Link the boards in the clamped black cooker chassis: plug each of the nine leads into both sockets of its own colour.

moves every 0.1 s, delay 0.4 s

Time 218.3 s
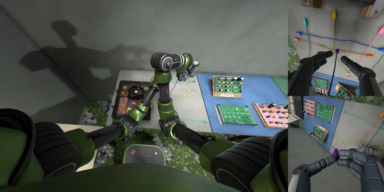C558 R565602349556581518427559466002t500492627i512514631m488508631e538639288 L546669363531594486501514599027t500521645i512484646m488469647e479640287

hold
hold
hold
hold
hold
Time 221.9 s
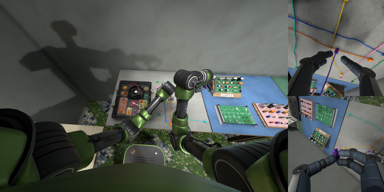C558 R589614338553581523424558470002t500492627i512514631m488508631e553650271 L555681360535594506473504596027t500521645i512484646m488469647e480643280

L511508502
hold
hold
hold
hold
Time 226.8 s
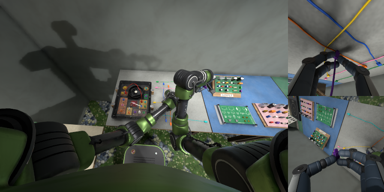C558 R589615338553581523424558470002t500492627i512514631m488508631e553650271 L562691362533590528445494583000t500511646i512490644m488502638e485642277

hold
R504513499 L491491504
R509528498 L482481510501501501500
R517547497500498504500 L473468518502504506500
R521559497501494509500 L468457522502507513500
R522568498501489517500 L468447523503511520500
R519571499502485524500t500503499i500496498 L471441522504514525500
R512571502502482529500t500504498i500495497m500495497 L477438519504516528500
R504569505503481532500 L482436516504517530500
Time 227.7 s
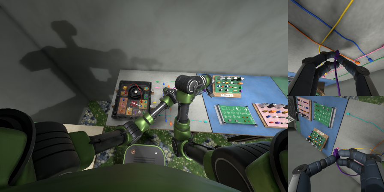C558 R592622338552582523424557469002t500492627i512514631m488508631e555652263 L557686365532590528446493584000t500511646i512490644m488502638e483642278

R494567509503480534500t500504498 L488434513505517531500
R486565512503480534500 L493432509505517530500
R481564515504480533500 L499431504504517529500
R478565516504481531500 L504432499504515526500
R480563514503485526500 L509437494503512521500
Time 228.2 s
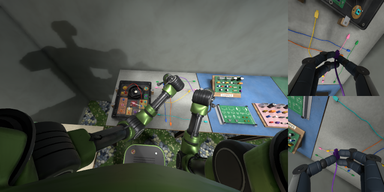C558 R598656340511594532417527451001t500493627i512514631m488508631e559655244 L545660375501596530474472592000t500511646i512490644m488502638e487638285

R483557511502489519500 L512445491502508515500
R489546507 L511457491501505509500
R494535503501497505500 L509468492
R497521500501499501500 L505481494
Rt500502500i500496498m500496498
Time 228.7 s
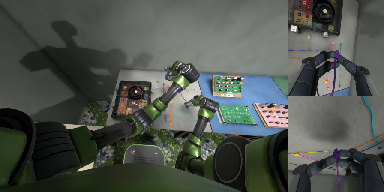C558 R590681345464588532427495431001t500493627i512514631m488508631e558655242 L545634376475589537505463593000t500511646i512490644m488502638e498628289

Rt500503499m500496498
Ri500495498m500495498
R499501499t500504498i500495497m500495497 L498497500
Ri500494497m500494497
Rt500503499i500495497m500496498
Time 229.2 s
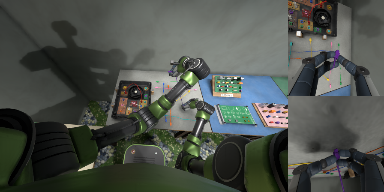C558 R587695347454583531432490427001t500492627i512514631m488508631e558655242 L549622373469587539512463592000t500511646i512490644m488501639e504623290

Rt500497500i500499498m500502499
Rt500489502i500504499m500509500
Rt500487502i500506499m500511500
Rt500489502m500512501
Rm500509501
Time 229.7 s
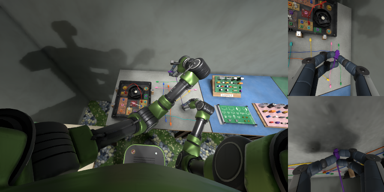C558 R587695347454583531432490427001t500492627i512514631m488508630e558655242 L549622373469587539512463592000t500510646i512490644m488500639e504623290

Rt500498500
Rm500501500
R502494497m500498500
R507487494
R508475492497503498500
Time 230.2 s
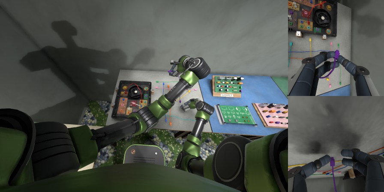C558 R587695347455584531432490427024t500479630i512519630m488521631e558655242 L549621374470587539512463592000t500510646i512490644m488502639e504623290

R503461494491508495500
R496454497487512492500
R490453501485515491500
R489459503487513492500
R489468503491510494500
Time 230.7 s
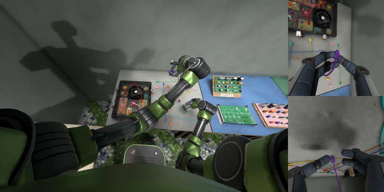C558 R589690345456585530431489429024t500479630i512520630m488520631e558655242 L549621374470587539512463592000t500510646i512490644m488502639e504623290

R492479502494506497500
hold
hold
R499498499
hold
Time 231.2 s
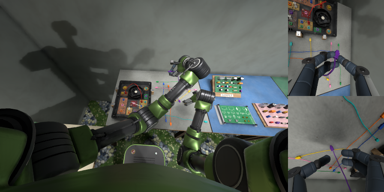C558 R586675346470593521419486444024t500479630i512520630m488520631e561654249 L549621374470587539512463592000t500510646i512490644m488502639e504623290

L499499499
Rt500503502i500497501m500497501
hold
Rt500503502m500497501
Rt500503502i500497501m500497501
Rt500503502i500497501m500497501
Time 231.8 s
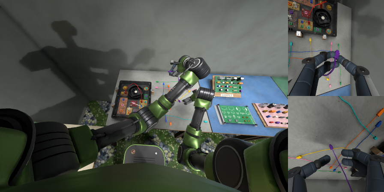C558 R585672346471594519417485446024t500479630i512520630m488520631e561654252 L549621374470587539512463592000t500510646i512490644m488502639e504623290

Rt500503502i500497501m500498501
Rt500503502i500497501m500499502
Rt500503502i500497501m500501502
Rt500503502i500497501m500501502
Rt500501502i500497501m500502502
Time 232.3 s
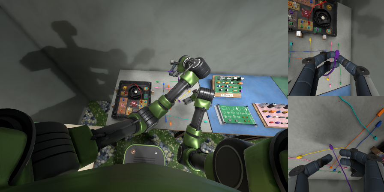C558 R585672346471594519417485446016t500483633i512516632m488516632e561654252 L549621374470587539512463592000t500510646i512490644m488502638e504623290

Rt500499503i500497501m500502502
Rt500497503i500497501m500502502
Rt500497503i500497501m500502502
Rt500497503i500497501m500502502
Rt500497503i500497501m500502502
R499499501t500496503i500497501m500502502 L502497499
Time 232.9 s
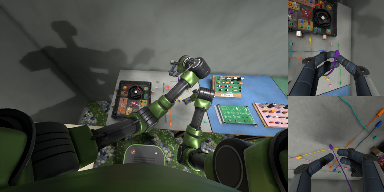C558 R585672346471594519417485446011t500486637i512510634m488517636e561654252 L549621374470587539512463592000t500510646i512490644m488502638e504623290

R499499505t500496503i500497501m500502502 L508493499
R499499510t500496503i500498501m500502502 L514488499
R499499514500499499500t500496503i500500502m500502502 L519484499
R499499514t500496503m500502502 L519484499
R499499511t500496502i500501502m500502502 L516486499
R499499507t500498501i500501502m500502502 L510490499
Ri500502502m500502502 L505494499
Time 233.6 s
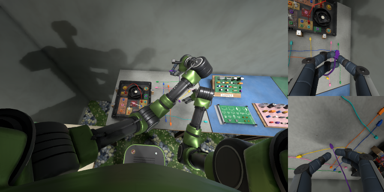C558 R586672347471594519417485446016t500480642i512506636m488520639e562654253 L550620374470587539512463592000t500510646i512490644m488502638e506621291

Ri500502502m500503502
Ri500502502
Ri500502502m500503502
Ri500502502
Ri500502502m500503502
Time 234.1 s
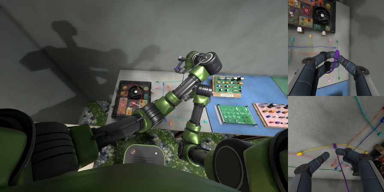C558 R585672352472594519418486445024t500475646i512508639m488524643e563653257 L557615374470587539512463592000t500510646i512490644m488502638e511615292

Ri500502502m500503501
Ri500502502m500503501
Ri500502502m500502501
Ri500502502
Ri500498501
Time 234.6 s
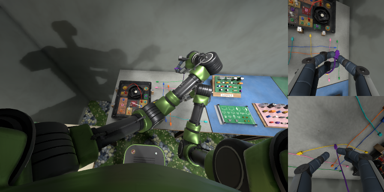C558 R585672352472594519417486445027t500475646i512510642m488528645e563653257 L558615374470587539512463592000t500510646i512490644m488502638e511615292

Ri500502502
Ri500503502
hold
hold
Ri500501500
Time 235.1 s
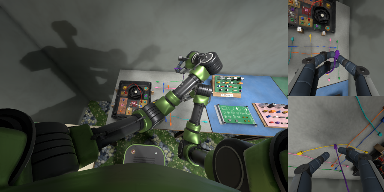C558 R585672352472594519417486445030t500475646i512513645m488531647e563653257 L558615374470587539512463592000t500510646i512490644m488502638e511615292

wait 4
R497508503500500502500
R495518507500499504500
R493531512499498508500
R491539516499498511500
R488540518499498510500
R485536517499499507500
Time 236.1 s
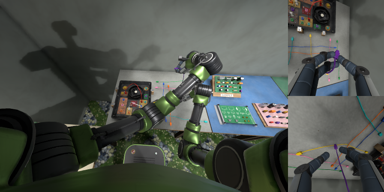C558 R585674353470594519418485445032t500475646i512516647m488531647e563653257 L558615374470587539512463592000t500510646i512490644m488502638e511615292

R484525514
R484515511
R489506506
R494502502501500500500
hold
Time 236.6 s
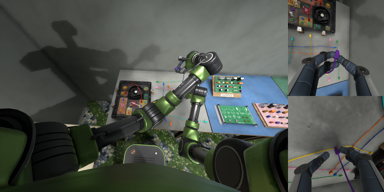C558 R580689360458590516422474444032t500475646i512516647m488531647e564653260 L558615374470587539512463592000t500510646i512490644m488502638e511615292

hold
hold
Rt500509500i500490499m500492500
Rt500522497i500478490m500483499
Rt500522496i500478489m500477493
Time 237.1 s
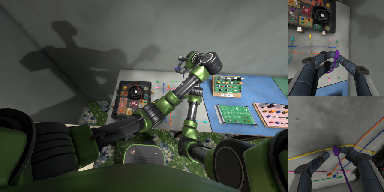C558 R577692362458589516422473443032t500475646i512516647m488531647e563652261 L558615374470587539512463592000t500510646i512490644m488502638e511615292

Rt500517496i500483490m500478492
Rt500525491i500479487m500479491
Rm500484494
hold
Rt500521491i500476486
Rt500520491i500475486
